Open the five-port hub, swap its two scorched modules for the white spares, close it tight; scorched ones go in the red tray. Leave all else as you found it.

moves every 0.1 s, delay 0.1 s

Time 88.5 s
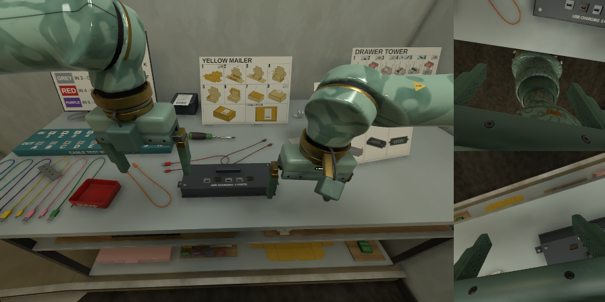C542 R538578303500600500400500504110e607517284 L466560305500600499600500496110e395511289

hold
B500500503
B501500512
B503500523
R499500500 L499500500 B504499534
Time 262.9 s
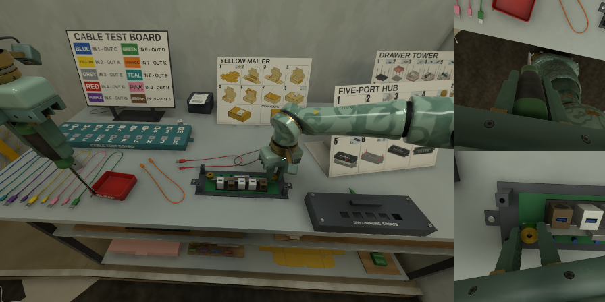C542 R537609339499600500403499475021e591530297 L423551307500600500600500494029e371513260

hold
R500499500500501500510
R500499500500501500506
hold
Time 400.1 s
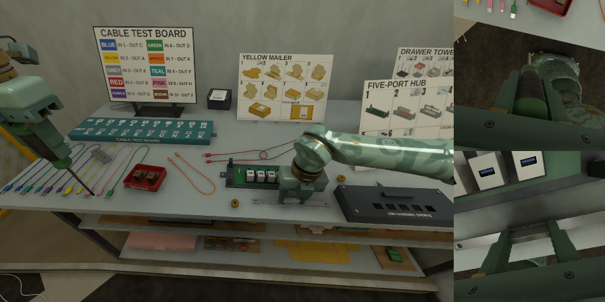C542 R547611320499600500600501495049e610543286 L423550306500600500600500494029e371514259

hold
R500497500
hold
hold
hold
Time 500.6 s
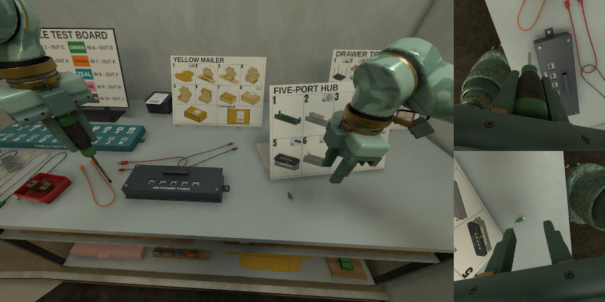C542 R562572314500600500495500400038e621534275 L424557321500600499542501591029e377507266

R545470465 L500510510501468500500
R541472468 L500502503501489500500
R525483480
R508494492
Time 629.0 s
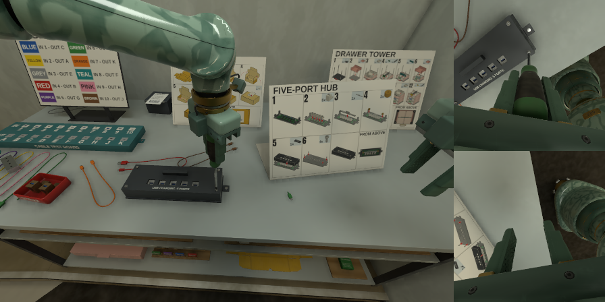C542 R583558298500600500495500400038e633529252 L494568322500600500564500423029e429493294

L500504499500524500500
L499503498499545500500
L499503498499554500500
L499503498499556500500
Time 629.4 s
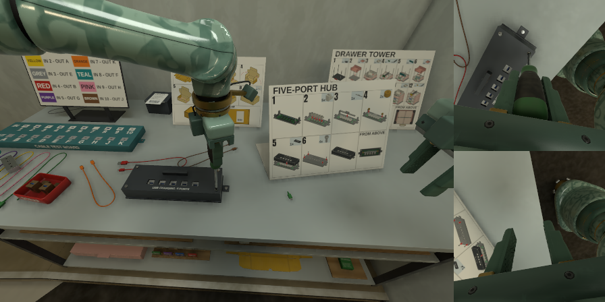C542 R583558298500600500495500400038e633529252 L494569322500600501523501403029e427498297

L499503498499557500500
L499503499499557501500
L499503499499557501500
L499503499499552500500
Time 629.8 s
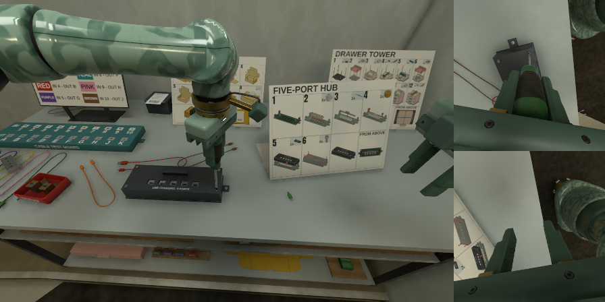C542 R583558298500600500495500400038e633529252 L494569322500600501441501419029e424509301

L499503499499533500500
L499503499499512500500
hold
hold
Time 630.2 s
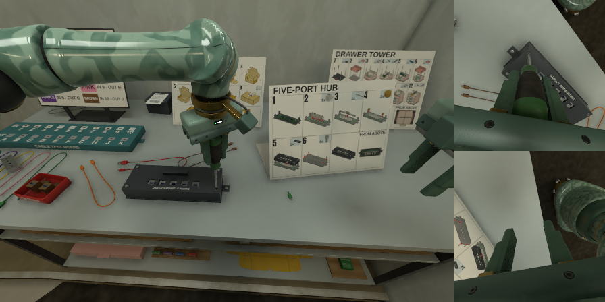C542 R583558298500600500495500400038e633529252 L493569322500600501414500449029e423515304

L499503499499521500500
L499503499499541500500
L498503499499548501500
L498503499499549501500
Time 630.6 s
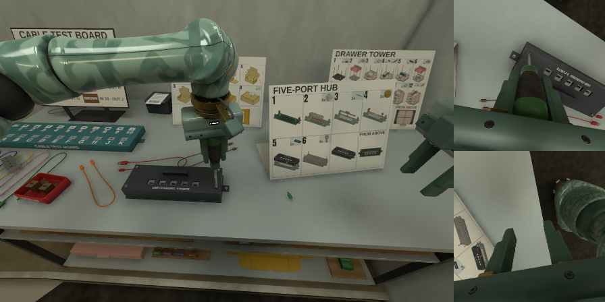C542 R583558298500600500495500400038e633529252 L493569322500600501401500486029e422518304

L498503499499549500500
L498503500499549501500
L498503500499549501500
L498503500499546501500
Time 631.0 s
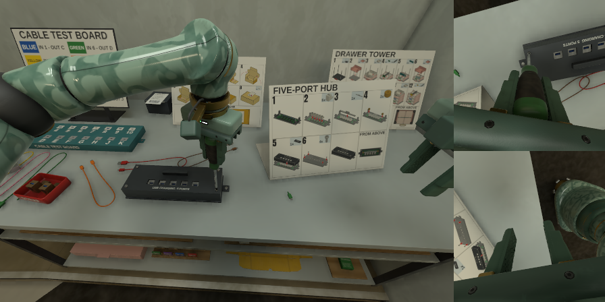C542 R583558298500600500495500400038e633529252 L493569322500600501417500556029e422527306

L499503500499530501500
hold
hold
L499503499500502500500
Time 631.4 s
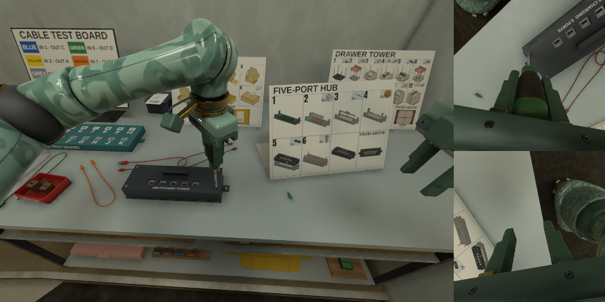C542 R583558298500600500495500400038e633529252 L493569322500600500440500580029e423531307

hold
hold
L499503500499519501500
L499503500499537501500
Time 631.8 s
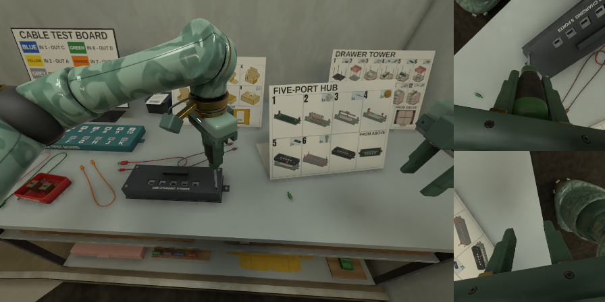C542 R583558298500600500495500400038e633529252 L493569322501600501443500582029e423532307

L499503500500543501500
L499503500500544501500e503511501
L499503501499545501500
L500503501499542501500
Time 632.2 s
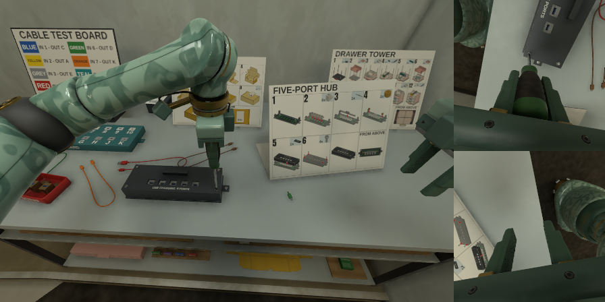C542 R583558298500600500495500400038e633529252 L493569322500600501501499600029e424536307

L500503500500528501500
L499503500500512500500
hold
hold
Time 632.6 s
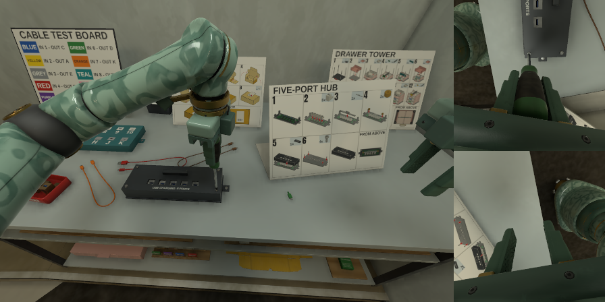C542 R583558298500600500495500400038e633529252 L493569323500600500530500595029e426539308

L500498500500500500500
L500490499500497500500
L500476499
L500469499500495500500
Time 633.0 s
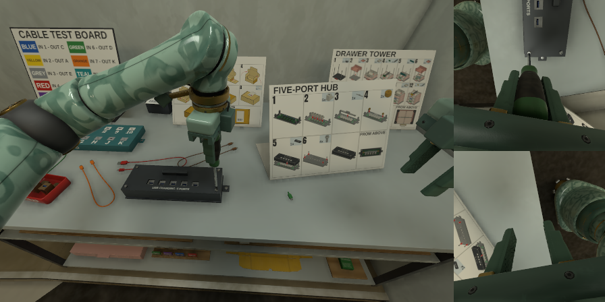C542 R583558297500600500495500400038e633528252 L493566322500600500527500596029e426537307

L501477499500477497500
L501489498499457493500
L501495497497449491500
L502496496495447491500
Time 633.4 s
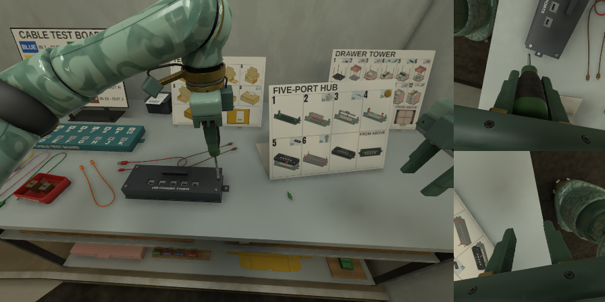C542 R583558297500600500495500400038e633528252 L493558322507600500483501598029e423527306

L503497495494447491500
L502498495492448491500
L502498495490448492500
L502498495488448492500
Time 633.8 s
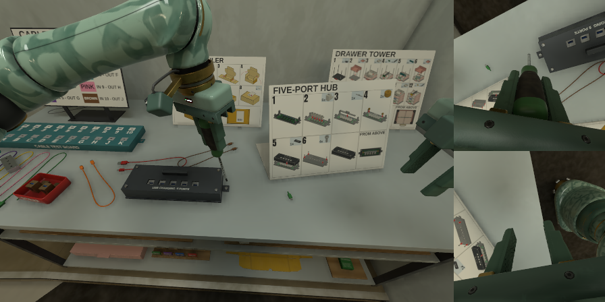C542 R583558297500600500495500400038e633529252 L494557320520598500418517554029e416523303

L502498494487448492500
L502498494485449491500
L502498494483450491500
R497499500500497501506 L502499495481450492500
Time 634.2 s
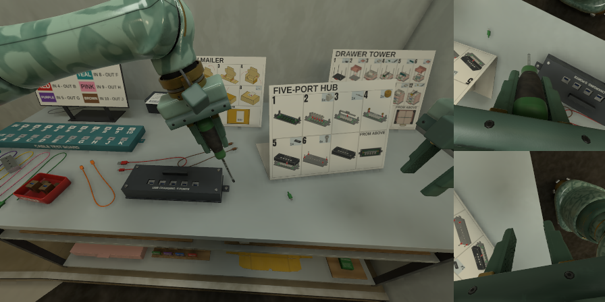C542 R583558297500600500495500400038e633529252 L495556318533594499409532475029e409519300

R481495504501479505500 L502499495480451492500
R464491508503459509504 L502498494479451492500
R455490509505450511500 L501498495477452492500
R454490509507449511504 L502498495475453492500
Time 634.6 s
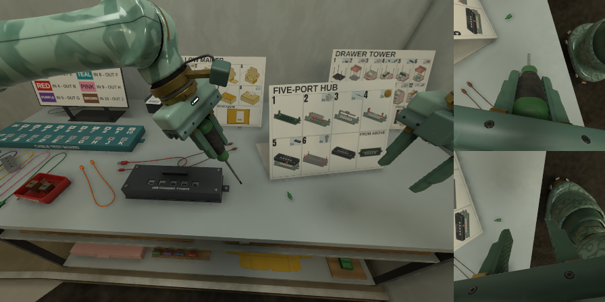C542 R573555300490600501537504407048e631528257 L496556316545589500458521412029e403516296

R456489509509450511500 L502499494473454492500e489491490
R456489509511450512504 L502499494472455492500e489490489
R455489509514450512500 L502499494470455492500e490492490
R455490509516452512500 L502500495469456492500e490493490
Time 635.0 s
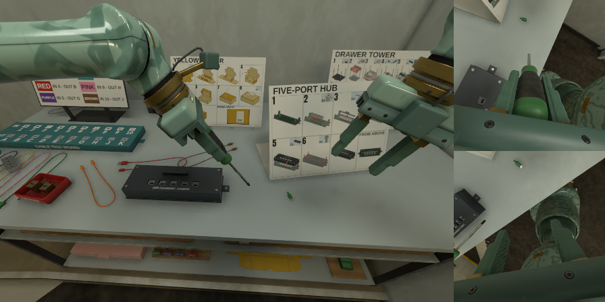C542 R553551304473596501589525461056e625527268 L497556314556583499527481406029e398512292

R455490509519453511500 L502500495468458492500
R455491508521453511500 L502501495467459492500
R454493509523453511500 L501501496465460492500
R454496509524454511500 L501503497466463492500
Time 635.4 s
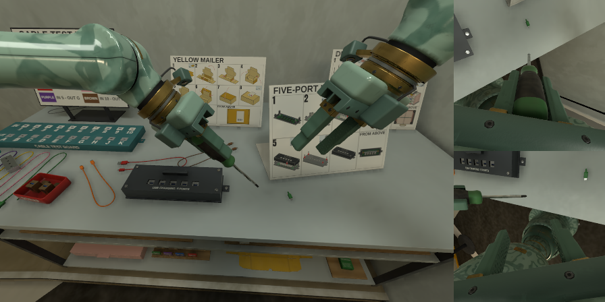C542 R533547308456590502584540538056e617528278 L498556312566575499568439460029e394509288

R456501508526456511500 L501507499480478495500e498496496
R457508506529457511500 L500511499494493499500e501499500
R462518503531459511500 L500507499
R468524501530463511500 L500502499500500500500
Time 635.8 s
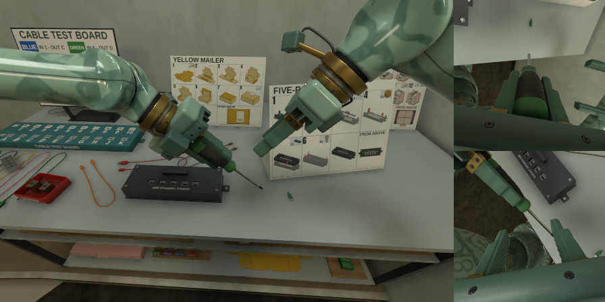C542 R514549311441581503532520592056e609533287 L499560311571571499571429497029e393508286

R482516500519477507500
R495505500
hold
hold
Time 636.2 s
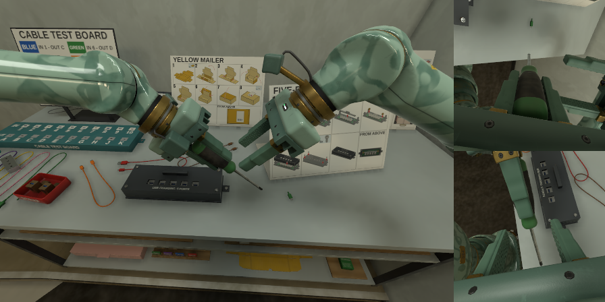C542 R507555311434575503504500600056e607541288 L499560311571571499571429497029e393509286

hold
R500500499
B501501503
B503506511
B506512523
B509519536
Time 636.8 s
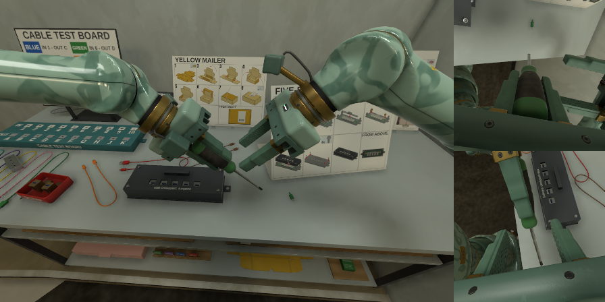C542 R507555311434575503505500600056e606541288 L499560311571571499571429497029e392509286

B511525547
B513529556
B514533563
B515537569
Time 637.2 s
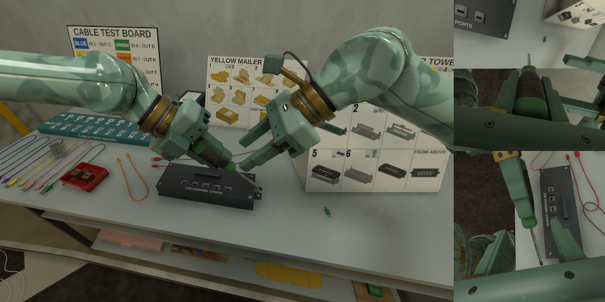C542 R507555311434575503505500600056e607541288 L499560311571571499571429497029e392509286

B516539573
B517539574
L500499499 B517539574
B516538571
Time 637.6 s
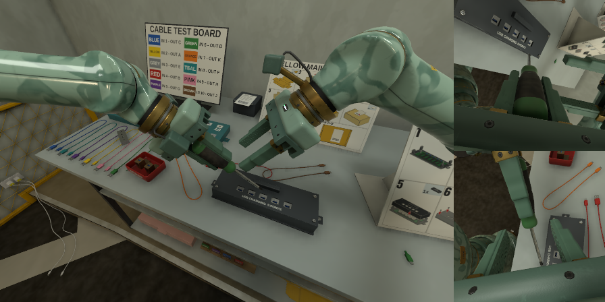C542 R507555311434575503505500600056e607541288 L499560311571571499571429497029e393509286

B515536567
B513532561
B512527552
B510521541
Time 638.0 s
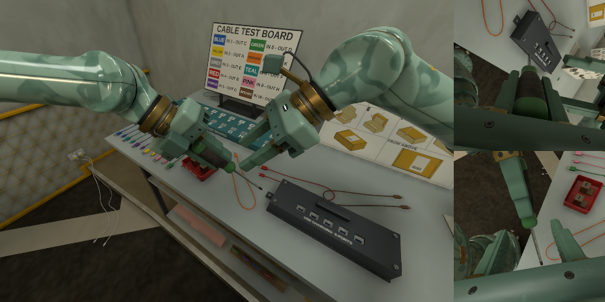C542 R507555311434575503505500600056e607541288 L499560311571570499570429497029e393509286

B507516531
B504510518
B502504507
hold
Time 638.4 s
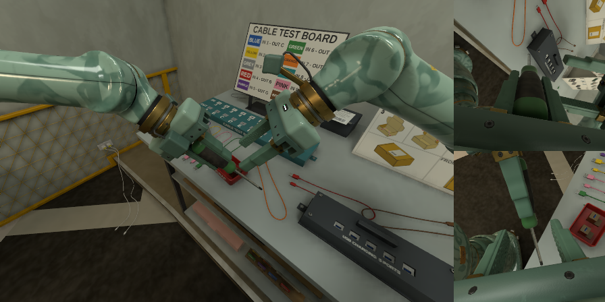C542 R507555311434575503505500600056e607541288 L499560311571570499570429497029e393509286

hold
hold
hold
R487514499501499501494
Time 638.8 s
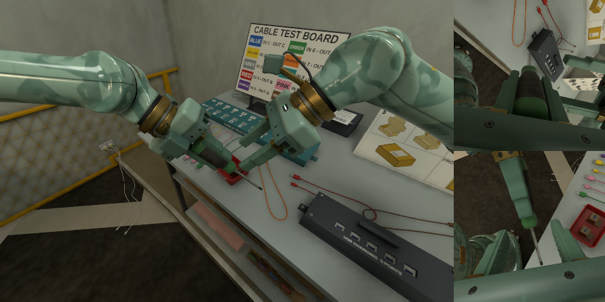C542 R507555311434575503505500600056e607541288 L499560311571571499571429497029e392509286

R476527500
R479523500
R488512500
R496504499
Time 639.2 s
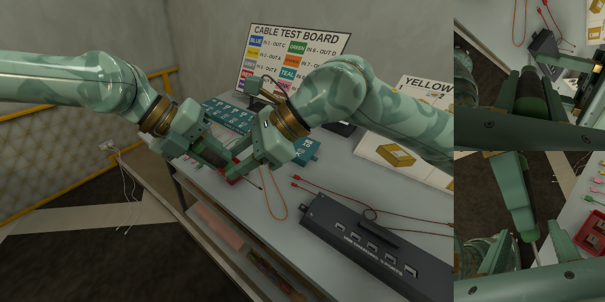C542 R500563311433574503504500600050e602546290 L499560311571571499571429497029e393509286

hold
R500500499
R500500500500500501460
R500499499500500501460
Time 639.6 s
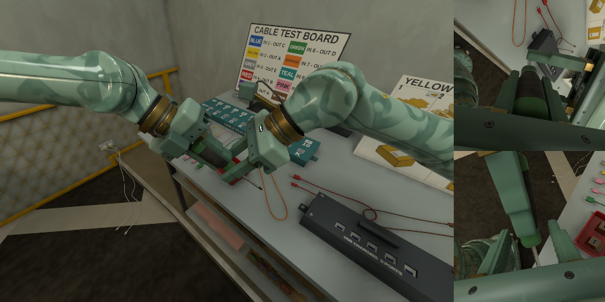C542 R499564311433574503504499600050e601547291 L499560311571571499571429497029e392509286

R500499499500500500460
R500499499501500500490
R500499499501500500490
R500499499500500500490
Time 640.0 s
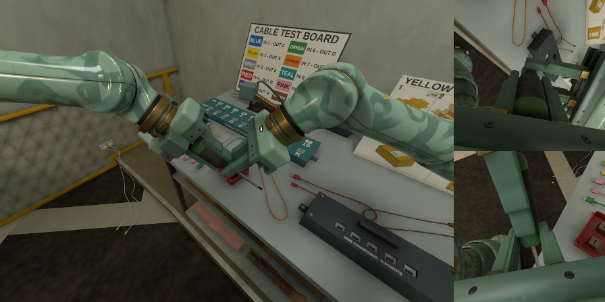C542 R499564311433574503504499600026e602547291 L499560311571571499570429496029e392509286

hold
hold
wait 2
L500500500500500500523
hold
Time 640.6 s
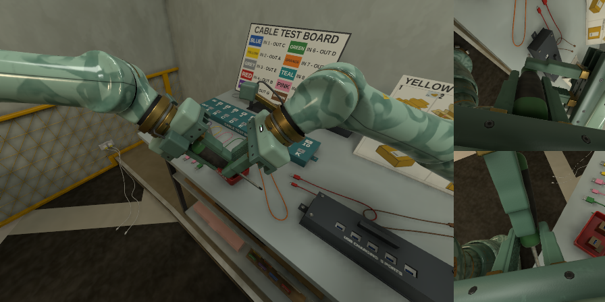C542 R499564311433574503504500600026e602547291 L499560311571571499570429497029e392509286

hold
R500499500500500500500
L492491499
L477476499
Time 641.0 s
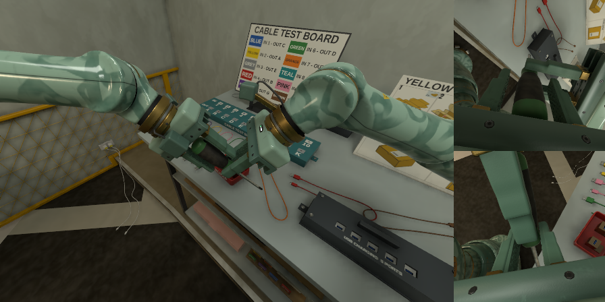C542 R499564311433574503504499600026e602547291 L499560311571571499570429497052e392509286

L467466499
L463464499
R513503503499502498500 L466465500
R537509511496505493500 L471469500
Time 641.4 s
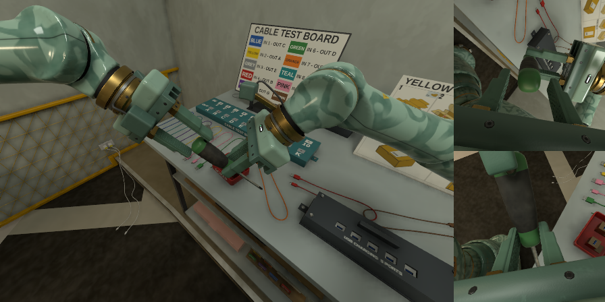C542 R499564312433574503504499600026e602547291 L486547312571570499570429497052e383510277

R553512517493507490500 L480479499
R557513518493508490500 L492491499
R557513518493509489500 L498497500
R557512518494509489500
